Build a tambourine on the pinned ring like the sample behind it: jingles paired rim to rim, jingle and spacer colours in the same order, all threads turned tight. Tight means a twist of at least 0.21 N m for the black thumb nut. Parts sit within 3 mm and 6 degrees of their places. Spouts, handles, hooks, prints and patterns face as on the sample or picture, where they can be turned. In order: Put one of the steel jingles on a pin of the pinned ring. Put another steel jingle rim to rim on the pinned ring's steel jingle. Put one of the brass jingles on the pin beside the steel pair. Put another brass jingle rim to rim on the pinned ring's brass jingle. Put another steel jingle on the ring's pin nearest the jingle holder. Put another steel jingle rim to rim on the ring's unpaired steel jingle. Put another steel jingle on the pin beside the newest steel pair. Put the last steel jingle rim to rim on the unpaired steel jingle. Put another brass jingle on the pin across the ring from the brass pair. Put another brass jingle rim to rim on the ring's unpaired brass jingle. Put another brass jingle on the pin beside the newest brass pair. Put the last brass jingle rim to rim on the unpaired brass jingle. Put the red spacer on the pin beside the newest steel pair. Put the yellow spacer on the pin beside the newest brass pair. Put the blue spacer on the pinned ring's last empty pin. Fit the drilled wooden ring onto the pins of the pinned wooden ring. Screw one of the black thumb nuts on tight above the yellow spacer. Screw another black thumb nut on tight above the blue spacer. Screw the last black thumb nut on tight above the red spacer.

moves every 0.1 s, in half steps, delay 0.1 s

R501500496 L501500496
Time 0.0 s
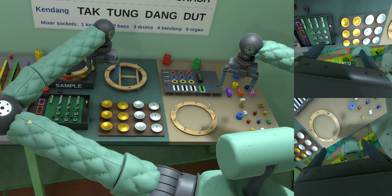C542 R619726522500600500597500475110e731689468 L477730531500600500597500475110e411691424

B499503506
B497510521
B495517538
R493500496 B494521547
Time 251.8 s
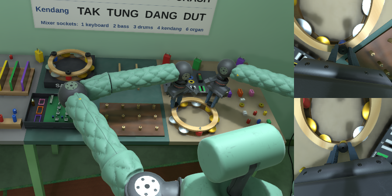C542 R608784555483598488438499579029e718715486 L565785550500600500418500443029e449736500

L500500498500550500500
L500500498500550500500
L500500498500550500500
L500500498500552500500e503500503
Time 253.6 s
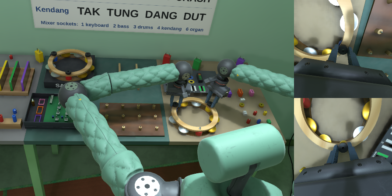C542 R608784555483598487438499579029e718715486 L565785550500600500400500504029e449736500

hold
hold
hold
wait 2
R500500498500500500512 L500488498
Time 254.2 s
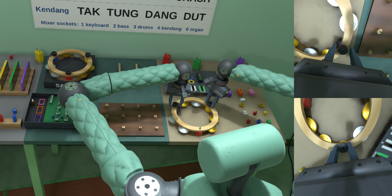C542 R608784555483598487438500579029e718715486 L565785550500600500400500506042e449736500

L500472498e507486506
Re492506506 L500448498e507472506
L500430498e507466504
Re495510505 L500426498
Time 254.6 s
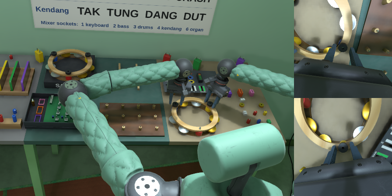C542 R608784555483598487438500579041e718715486 L565779550500600500400500506042e449733500

L500436498e513478507
L502450499e511484507
L501480496
L500488498
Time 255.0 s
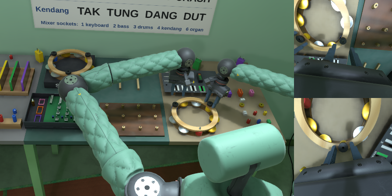C542 R609784555483598487438500579041e718716486 L565766549500600500400500506042e449727501

L500496498
hold
hold
L500500498500462500500
L500500498500424500500
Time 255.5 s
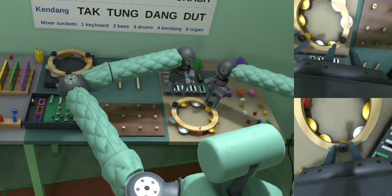C542 R608784555483598487438500579041e718716486 L565764550500600500400500506042e450726501

L501500496500408500500e507492504
L501502496500408500500
L500500498500408500500
L499500498500412500500
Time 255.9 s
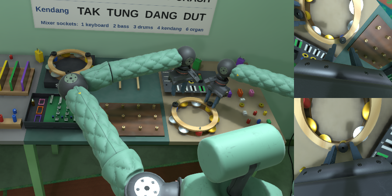C542 R608784555483598487438500579041e718716486 L565764549500600500414500449042e449725500

L484500496500440500500e491494494
L466500494500466500500e477496484
L434500491500476500500e456502469
L411500488500472500500
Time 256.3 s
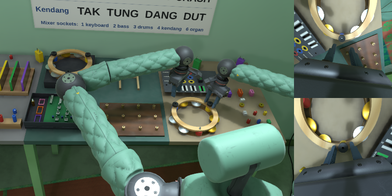C542 R608784555483598487438500579041e718716486 L561764549500600500446500416042e446724498

L394500488500468500500
L388502486500466500500
L390502487500466502500e432506437
L391500485500464502500e433504433
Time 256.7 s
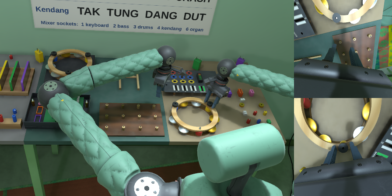C542 R608784555483598487438500579041e718716486 L540764547501600500466500406042e431726486

L391498485500464500500e440502433
L386500486500464500500
L386500486500464500500
L390498487500464502500
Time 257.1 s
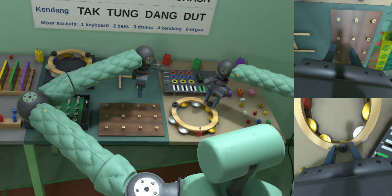C542 R608784555483598487438500579041e718716486 L516764545500600500491500400042e416727470

L391500485500464502500
L389502485500464502500e455504428
L389500485500464500500
L390498487500466500500
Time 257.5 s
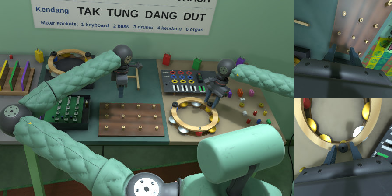C542 R608784555483598487438500579041e718716486 L493764542500600500518500402042e405729453

L390500487500466500500
L390500487500464502500
L386500486500464502500
L391500485502464500500
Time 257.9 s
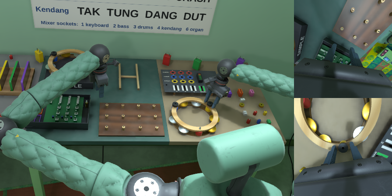C542 R608784555483598487438500579041e718716486 L469764540500600500542500409042e397730438

L388500486502464500500
L391498485500464502500
L393500485500464502500
L390500487500464500500
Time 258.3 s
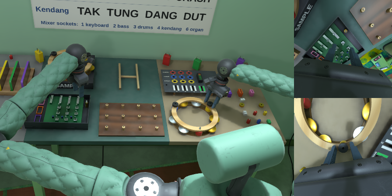C542 R608784555483598487438500579041e718716486 L446764537500600500564500423042e392732424

L390500487500466500500
L388498486500466502500
L389500485500464502500
L389500485502464500500
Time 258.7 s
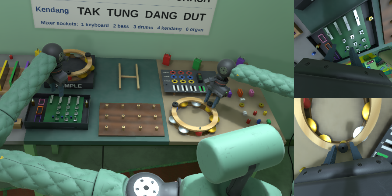C542 R608784555483598487438500579041e718716486 L422764535500600500582500442042e390733414

L388498486502464500500
L390498487500464502500
L388500486500464502500
L391500485500464502500
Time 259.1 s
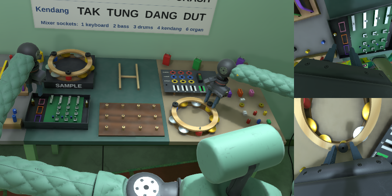C542 R608784555483598487438500579041e718716486 L398764532500600500594500466042e389733408

L389498485500464500500
L392498487502464500500
L388500486501464502500
L390500487500466502500
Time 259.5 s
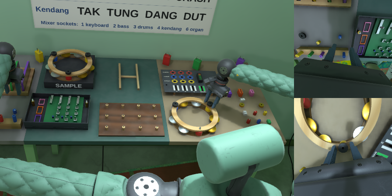C542 R608784555483598487438500579041e718716486 L375764530501600500600499492042e388733406

L388500486500464502500
L390498487500464502500
L391498485500464502500
L393500485501466502500
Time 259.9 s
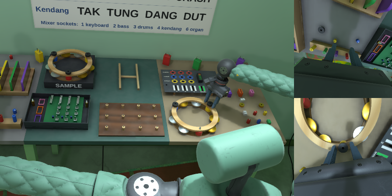C542 R608784555483598487438500579041e718716486 L351764527500600500598500517042e389733408

L404510488501470502500
Re490504506 L424522491500474502500e509494543
L452548495500484502500
L476568497501492502500
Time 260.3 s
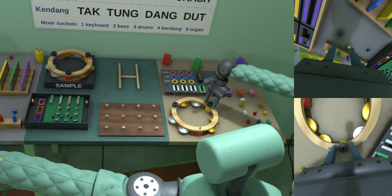C542 R608784555483598487438500579041e718716486 L330767525501600500592500539042e390733415

L491582496
L499574498
L502558499500500500500
L504534499
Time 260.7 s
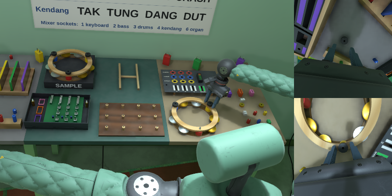C542 R608784555483598487438500579041e718716486 L327782524500600500591500542042e390734414

L504516501
L502508499
L502502499
hold
